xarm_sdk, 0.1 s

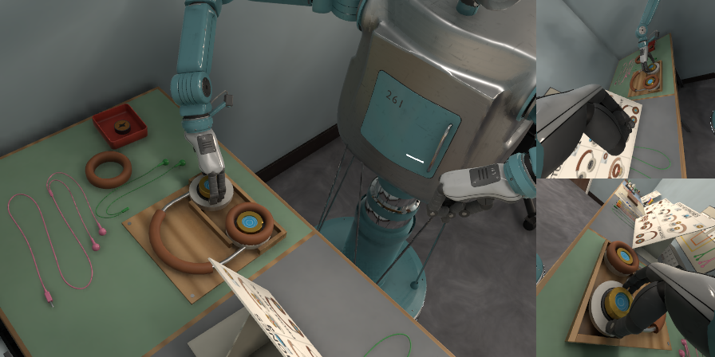R 458 -261 43, 0 -1 -100, 44 90 -1, 67, tips 15 5 124, 21 87 125, 4 88 125. L 386 202 309, 0 0 -100, -57 82 0, 0, tips 21 -44 80, 18 -45 123, 6 -44 75. Base. Camera 1004 285 969, -53 -38 -75, -67 73 10
right.set_servo_cartesian([457.7, -260.8, 42.9, -179.5, 0.1, 153.7])
right.set_gripper_position(597)
right.move_thumb(14.6, 5.2, 124.0)
right.move_index(21.0, 87.5, 125.3)
right.move_middle(3.7, 87.8, 124.9)
left.set_servo_cartesian([385.7, 201.5, 308.7, 179.9, 0.2, -145.4])
left.set_gripper_position(0)
left.move_thumb(21.1, -43.7, 80.4)
left.move_index(17.7, -45.0, 123.5)
left.move_middle(5.9, -43.8, 74.7)
base.move(0.0, 0.0, 0.0)

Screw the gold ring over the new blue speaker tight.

right.set_servo_cartesian([456.9, -259.6, 43.0, -179.7, 0.0, 174.2])
right.set_gripper_position(599)
right.move_thumb(14.4, 4.7, 124.0)
right.move_index(21.0, 88.2, 125.2)
right.move_middle(3.7, 87.7, 124.9)
left.set_servo_cartesian([385.8, 201.6, 308.3, 179.9, 0.2, -145.4])
left.move_thumb(21.2, -44.2, 81.2)
left.move_index(17.0, -47.2, 123.8)
left.move_middle(5.9, -43.8, 74.9)
base.move(0.1, 0.0, 0.0)
